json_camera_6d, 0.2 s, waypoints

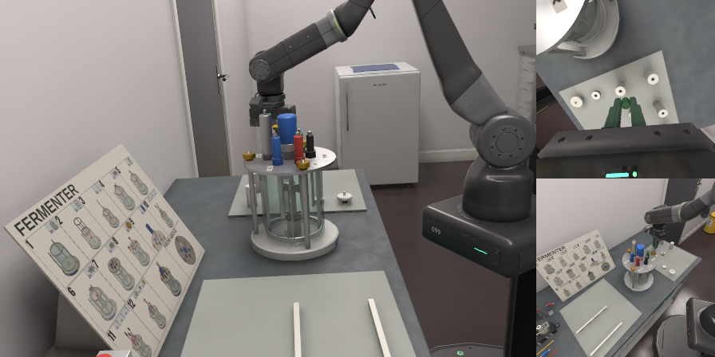R 19 -68 1287, 8 94 32, -93 -4 35, 15. Base. Camera 512, -8 -94 -32
{"arm": {"position": [0.019, -0.068, 1.287], "rotation": [-0.346, 0.328, -0.879, -0.935, -0.045, 0.352], "gripper": 0.015}, "base": [0.000, 0.000, 0.000]}

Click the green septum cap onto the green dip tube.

{"arm": {"position": [0.029, -0.091, 1.240], "rotation": [-0.458, 0.320, -0.829, -0.886, -0.084, 0.457], "gripper": 0.000}, "base": [0.000, 0.000, 0.000]}
